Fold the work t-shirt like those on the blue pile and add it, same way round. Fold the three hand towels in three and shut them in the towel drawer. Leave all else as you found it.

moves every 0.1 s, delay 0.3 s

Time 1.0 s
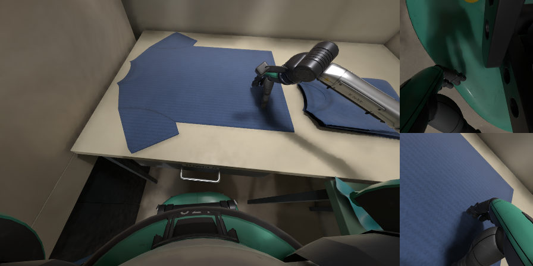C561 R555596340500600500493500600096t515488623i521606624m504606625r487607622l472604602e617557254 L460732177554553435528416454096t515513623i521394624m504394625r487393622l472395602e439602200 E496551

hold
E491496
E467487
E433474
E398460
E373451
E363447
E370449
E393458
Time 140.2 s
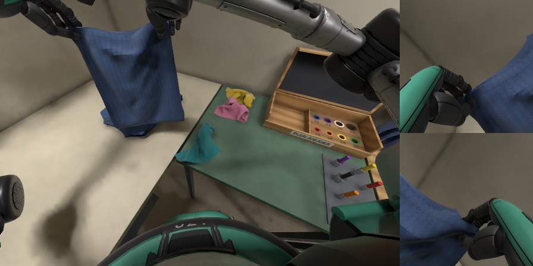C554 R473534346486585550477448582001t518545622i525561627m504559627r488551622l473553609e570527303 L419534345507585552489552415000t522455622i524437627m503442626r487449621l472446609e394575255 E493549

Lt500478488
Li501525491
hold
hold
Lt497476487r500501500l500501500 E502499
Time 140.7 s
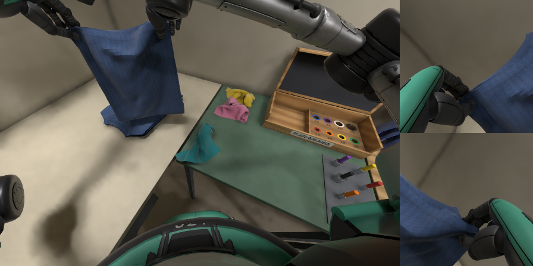C554 R473534346486585550477448582000t517545622i525561627m504559627r488551622l473553609e570527303 L419534345507585552489552415000t520455622i520437627m504443626r487449621l473447609e394575256 E493549

Lm500511495 E517490
E538478
E553469
Lt496475487 E547472
hold
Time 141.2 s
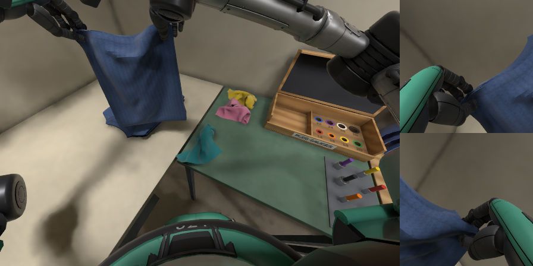C553 R477534346488585551480448583000t517545622i525561627m504559627r488551622l473553609e572527301 L423534347509585552487552416000t524456622i527439627m503444626r487450621l473448609e395576259 E495548

hold
hold
hold
hold
hold
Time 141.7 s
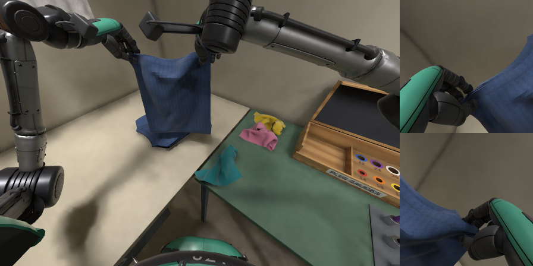C546 R499537347497585552495448585000t517545622i525561627m504559627r488551622l473553609e584530285 L446537358518585549472552420000t524456622i527439627m503444625r487450621l473448609e403578276 E506541

hold
hold
hold
hold
hold
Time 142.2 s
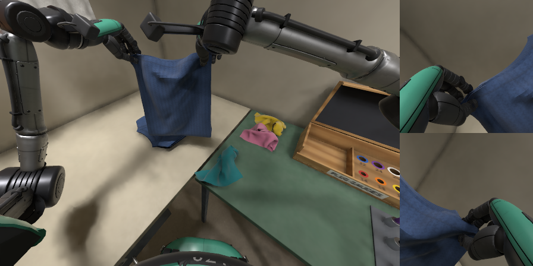C546 R500537347497585552495448585000t517545622i525561627m504559627r488551622l473553609e585530285 L446537358518585549471552420000t524456622i527439627m503444625r487450621l473448609e403578276 E506541

hold
hold
hold
hold
R501499503501500500500 L502499505501500500500
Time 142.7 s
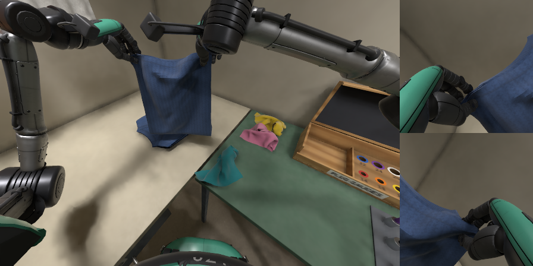C546 R500537347497585552495448585000t517545622i525561627m504559627r488551622l473553609e585530285 L446537358518585549471552420000t524456622i527439627m503444625r487450621l473448609e403578276 E506541

R503499508502501500500 L503499511502501499500
R505499513503502500500 L505498518503501499500
R505499517503502500500 L507498524503501499500
R505499518504501500500 L507498527504501499500
R505499519504501500500 L507499527504501498500
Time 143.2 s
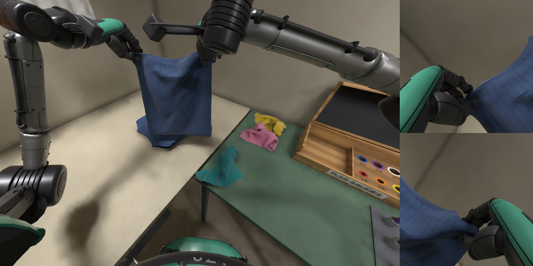C546 R500537350498584554496446584000t517545622i525561627m504559627r488551622l473553609e585530285 L447537361519584550471554421000t524456622i527439627m503444625r487450621l473448609e404578277 E506541

R505499518505502500500 L507498526504500498500
R504499518505502500500 L507499526504500498500
R504499518505502501500t502523488e498500501 L506499526505501499500
R503499518504502501500 L507499526505501499500
R503499517504502500500 L506499526504501499500
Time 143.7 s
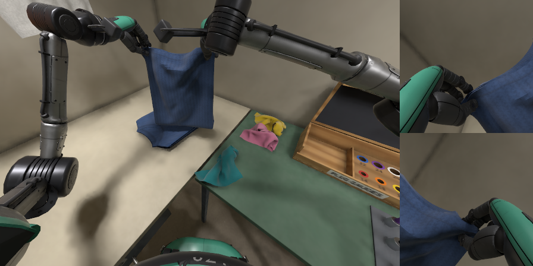C546 R503536359500580559498441580000t517545622i525561627m504560627r488551622l473553609e584532285 L451536375521581555472559424000t524456622i527439627m503444625r487450621l473448609e409576282 E506541

R503499517504502500500 L506499526504500498500
R503500517505502500500 L506500526505500498500
R502500516505502500500 L506499526505501498500
R501500516504502500500 L506500527504501499500
R501500516504502500500 L506499527504501499500
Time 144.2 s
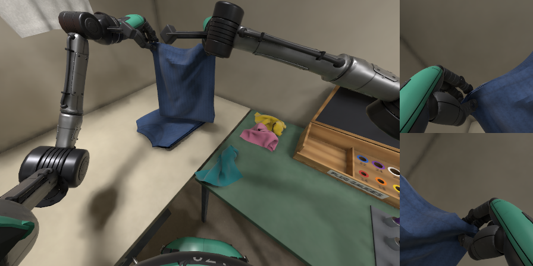C546 R505536369502576565502435576000t517545622i525561627m504560627r488551622l473553609e582532286 L454536389524576560472565429000t524456622i527439627m503444625r487450621l473448609e414574286 E506541

R500500517504503500500 L506500526504502498500
R500500516504503500500e489497504 L506500526504502498500
R499501516504503500500e489498504 L505500527504502498500
R499501516504503499500 L505500527504502498500
R499503517504504499500 L505502527503502499500
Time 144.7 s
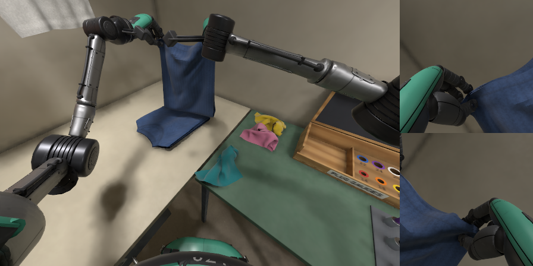C546 R505536378505572570505430571000t517545622i525560627m504560627r488551622l473553609e578534288 L458536403528572564472570434000t524456622i527439627m503444625r487450621l473448609e420570292 E506541

R499501517504504500500 L505502527503502499500
R498502516503503500500 L505502526504502498500
R497502515504503500500 L505502527504502498500
R497502515504503500500 L504501527504502498500
R497503515504503499500 L503501527504501499500
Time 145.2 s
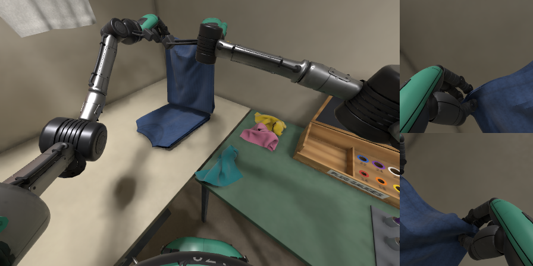C546 R505537387509567574508426566000t517545621i525560627m504560627r488551622l473553609e572534290 L460537417532568566471574439000t524456622i527438627m503444625r487450621l473448609e427562297 E506541

R497502512503503499500 L501501523503501499500
R498501508502502500500 L503501515
R499500504 L504500506
L503500501501500500500
hold
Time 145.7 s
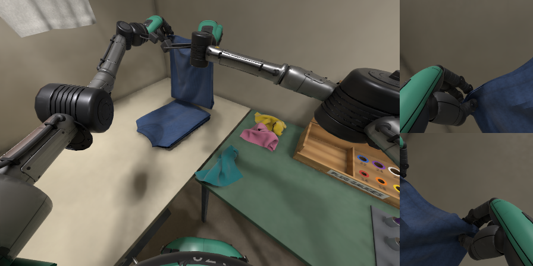C546 R503538394514563576511422562000t517545621i525560627m504560627r488551622l473553609e564535291 L462538430536563569471578444000t524456622i527439627m503445625r487450621l473448609e436544302 E506541

R500499499
hold
L500499499
hold
hold
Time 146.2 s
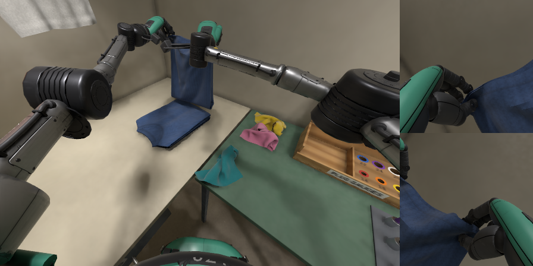C546 R503538395514563577511422562000t517545621i525560627m504560627r488551622l473553609e563536292 L463538431537562569471578445000t524456622i527439627m503445625r487450621l473448609e439536303 E506541

R501498499
hold
hold
hold
hold
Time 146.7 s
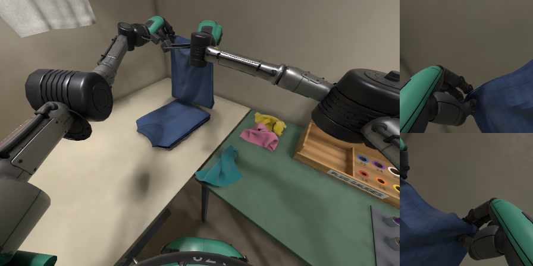C546 R503538395514563577511422562000t517545621i525560627m504560627r488551622l473553609e563536292 L463538431537562569471578445000t524456622i527439627m503445625r487450621l473448609e439537303 E506541

hold
hold
hold
hold
hold
